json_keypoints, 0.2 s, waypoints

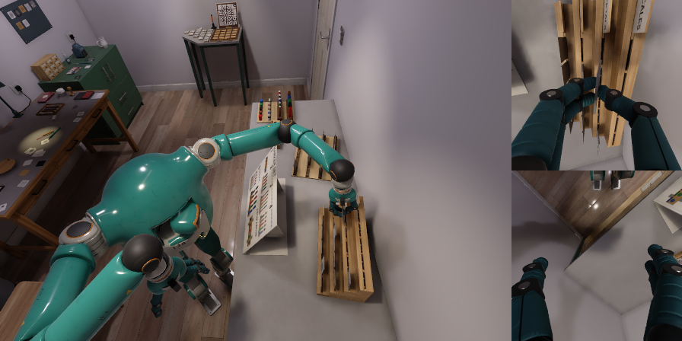R 352 -119 366, 0 0 -100, 0 100 0, 126, tips 0 -75 146, 12 74 147, -12 74 147. L 521 447 215, 16 9 -98, 84 51 18, 0, tips 0 7 144, 12 -6 146, -12 -7 146. Base. Camera 664 -84 1041, -49 43 -76, 73 68 -8
{"right": {"points": [351.6, -119.1, 486.3, 351.9, -192.2, 366.2, 352.1, -46.1, 366.3], "thumb": [0.0, -74.9, 145.6], "index": [11.5, 73.6, 146.7], "middle": [-11.5, 73.6, 146.7]}, "left": {"points": [502.1, 436.0, 333.0, 529.3, 452.2, 216.8, 512.6, 441.9, 213.2], "thumb": [0.0, 7.4, 144.1], "index": [11.5, -5.8, 146.2], "middle": [-11.5, -6.7, 145.6]}, "base": [0.0, 0.0, 0.000]}

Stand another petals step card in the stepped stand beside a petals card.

{"right": {"points": [351.7, -119.4, 486.2, 351.9, -192.3, 366.1, 352.2, -46.2, 366.3]}, "left": {"points": [536.4, 395.1, 332.9, 563.9, 411.3, 216.8, 547.2, 401.0, 213.1], "thumb": [0.0, -18.9, 127.5], "index": [11.5, 16.4, 133.7], "middle": [-11.5, 13.8, 134.4]}}
